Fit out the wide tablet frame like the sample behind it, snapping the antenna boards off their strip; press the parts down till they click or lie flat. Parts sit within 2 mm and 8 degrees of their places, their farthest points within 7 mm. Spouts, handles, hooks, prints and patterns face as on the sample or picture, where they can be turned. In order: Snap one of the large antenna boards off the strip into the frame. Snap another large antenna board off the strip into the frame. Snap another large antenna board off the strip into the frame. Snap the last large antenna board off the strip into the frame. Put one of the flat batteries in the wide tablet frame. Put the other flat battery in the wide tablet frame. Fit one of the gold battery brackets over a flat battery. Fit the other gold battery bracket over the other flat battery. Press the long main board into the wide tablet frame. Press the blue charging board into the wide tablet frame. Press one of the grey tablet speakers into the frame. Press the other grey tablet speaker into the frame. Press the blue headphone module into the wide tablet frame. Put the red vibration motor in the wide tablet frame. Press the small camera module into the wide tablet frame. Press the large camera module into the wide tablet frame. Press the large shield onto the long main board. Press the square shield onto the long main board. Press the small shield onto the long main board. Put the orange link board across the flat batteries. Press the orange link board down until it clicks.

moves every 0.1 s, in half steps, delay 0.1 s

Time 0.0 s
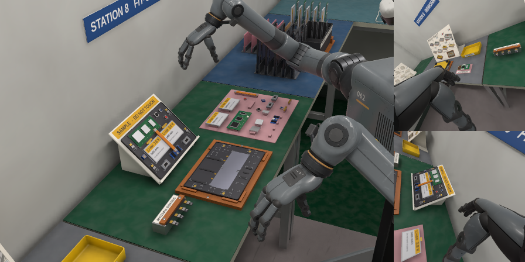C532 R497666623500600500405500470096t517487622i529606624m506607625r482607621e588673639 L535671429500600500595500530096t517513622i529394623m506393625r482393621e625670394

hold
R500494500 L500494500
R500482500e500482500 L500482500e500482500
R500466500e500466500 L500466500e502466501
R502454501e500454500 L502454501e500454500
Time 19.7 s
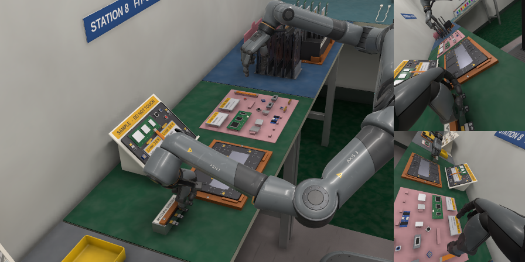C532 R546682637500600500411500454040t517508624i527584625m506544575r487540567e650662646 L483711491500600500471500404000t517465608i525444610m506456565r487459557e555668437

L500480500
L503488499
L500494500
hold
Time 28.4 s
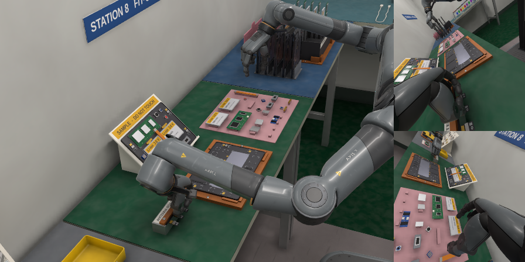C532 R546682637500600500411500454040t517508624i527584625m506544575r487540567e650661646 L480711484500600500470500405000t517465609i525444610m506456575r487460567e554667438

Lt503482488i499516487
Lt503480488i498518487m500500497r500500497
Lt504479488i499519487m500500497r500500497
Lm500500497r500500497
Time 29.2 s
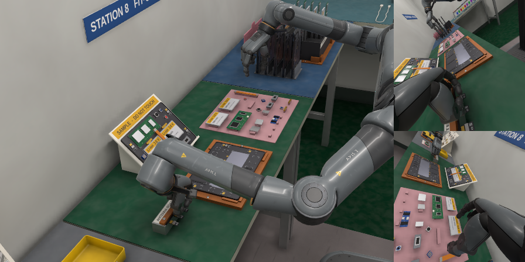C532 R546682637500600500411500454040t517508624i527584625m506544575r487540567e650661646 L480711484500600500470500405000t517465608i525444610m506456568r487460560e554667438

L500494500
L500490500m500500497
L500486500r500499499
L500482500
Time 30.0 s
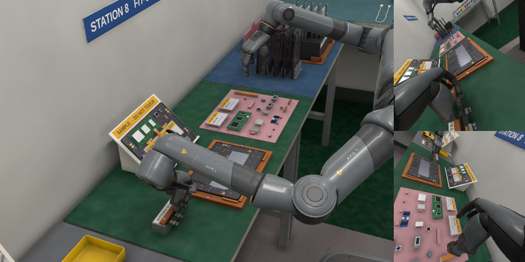C532 R546682637500600500411500454040t517508624i527584625m506544575r487540567e650661646 L480707484500600500470500405000t517465609i525444610m506455564r487458556e554666437

hold
L506486507t504483490i499516489r500499500
L514476517t503486492i499514491
L534476541t503488493i499512492
L553484568t502489494i499511493e518510484
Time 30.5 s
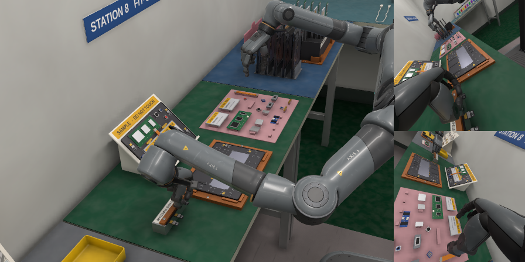C532 R546682637500600500411500454040t517508624i527584625m506544575r487540567e650661646 L481705486500600500470500405000t517465609i525444610m506455564r486457556e554666436

L567492585t502490495i499510494
L573498592t502491495i499509494
L576502595t502492495i499508495
L573502596
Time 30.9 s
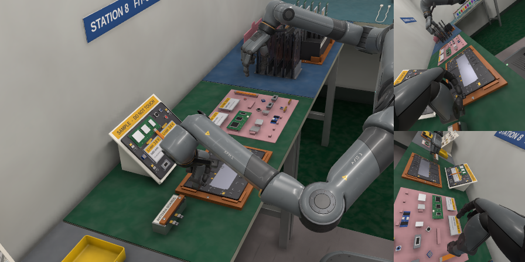C532 R546682637500600500411500454040t517508624i527584625m506544575r487540567e650661646 L497703506500600500470500405000t517465609i525444610m506455564r486457556e559671434

L575502597
L575502597t502492496
L575502597500498500500
L573500596t502493496i500507496
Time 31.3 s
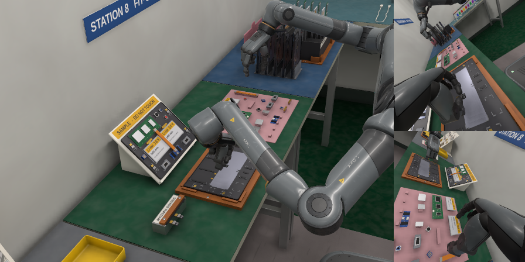C532 R546682637500600500411500454040t517508624i527584625m506544575r487540567e650661646 L511704525500600500470500405000t517465608i525444609m506455564r486457556e559675438

L573502596
L569508590
L560520577
L546530558
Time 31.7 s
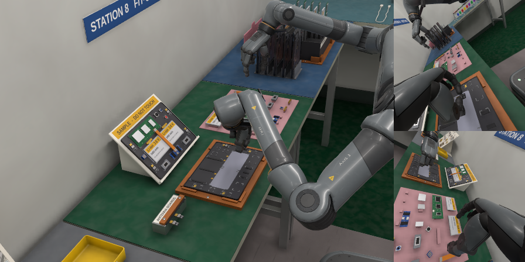C532 R546682637500600500411500454040t517508624i527584625m506544575r487540567e650661646 L527705546499600499471499404000t517466608i525444609m506455564r486457556e557679447

L524534530
L507530510
L500518500
hold
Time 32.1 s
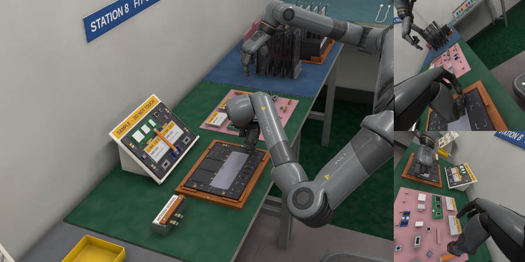C532 R546682637500600500411500454040t517508624i527584625m506544575r487540567e650661646 L534712554499600500471499404000t517466608i525444609m506455564r486457556e558683452

hold
L500500500
L500502500
L501506498
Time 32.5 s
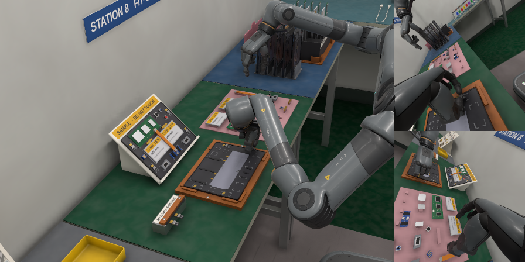C532 R546682637500600500411500454040t517508624i527584625m506544575r487540567e650661646 L534712554499600500471500404000t517466608i525444609m506455564r486457556e558683452

L503508499
L502510501
L500510500500498500500
L500508500
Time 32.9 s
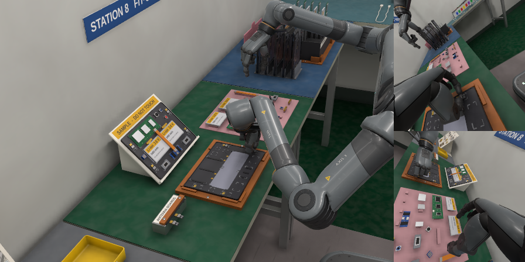C532 R546682637500600500411500454040t517508624i527584625m506544575r487540567e650661646 L534714554499600500471500404000t517466608i525444609m506455564r486457556e559683452

L500504500
hold
hold
Lt502495498i500505497
Lt501498499i500502499
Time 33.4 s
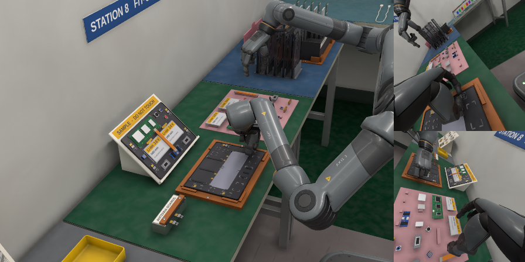C532 R546682637500600500411500454040t517508624i527584625m506544575r487540567e650661646 L534715554499600500471500404000t517466608i525444609m506455564r486457556e559684452

Lt500501500i500499500
Lt500502500i500498500
Lt500503500i500497500
Lt500503500i501495500m500501503r500501503
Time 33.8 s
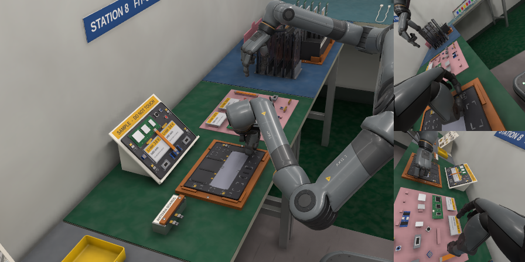C532 R546682637500600500411500454040t517508624i527584625m506544575r487540567e650661646 L534715554499600500471500404001t517467608i525443609m506455564r486457556e559684452

Lm500500506r500502506
Lm500500506r500503507
Lt500500499m500500506r500502506
Lm500500505r500501504
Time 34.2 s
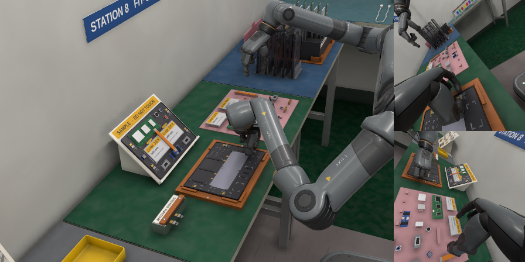C532 R546682637500600500411500454040t517508624i527584625m506544575r487540567e650661646 L534715554499600500471500404005t517469608i525439609m506456569r487459563e559684452

Lm500501504r500500503
L500498500m500500503
L500494500
L499478497m500500501
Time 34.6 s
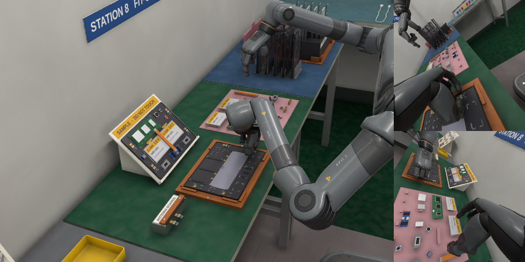C532 R546682637500600500411500454040t517508624i527584625m506544575r487540567e650661646 L534715555499600500471500404005t517469607i525439609m506456574r487460566e559684452

L495462491
L477452468
L455452438
L437468415
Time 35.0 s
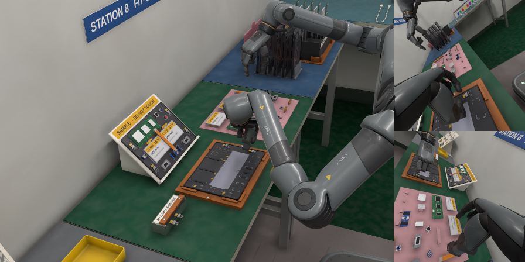C532 R546682638500600500411500454040t517508624i527584625m506544575r487540567e650661646 L530706550499600500471500404005t517469607i525438609m506456575r487460566e557681450

L427484399
L424492396
L425496399500502500500
L422496400
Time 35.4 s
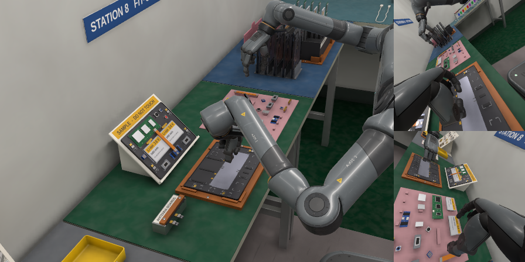C532 R546682637500600500411500454040t517508624i527584625m506544575r487540567e650661646 L515702528500600501471500404005t517469607i525438609m506456575r487460566e559675439

L422496400
L423494398
L425494399
L425496399
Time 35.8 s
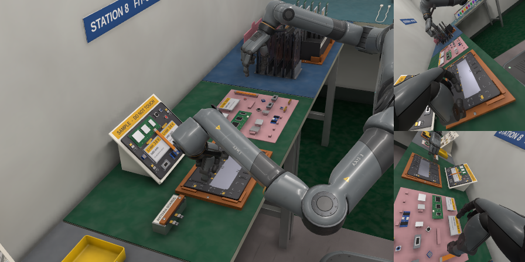C532 R546682637500600500411500454040t517508624i527584625m506544575r487540567e650661646 L497701505500600501471501404005t517469607i525438609m506456575r487460566e559670433

L423496402498502499500
L430498412
L442504424
L460514447
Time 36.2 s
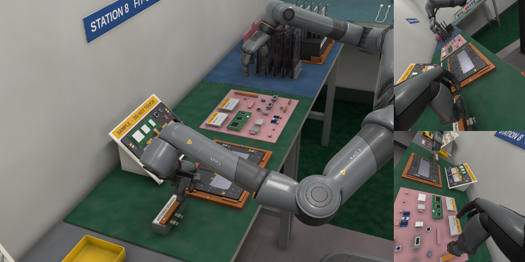C532 R546682637500600500411500454040t517508624i527584625m506544575r487540567e650661646 L480701482500600501470501404005t517469607i525438609m506456575r487460566e554663435

L476520470499500502500
L490514489
hold
hold
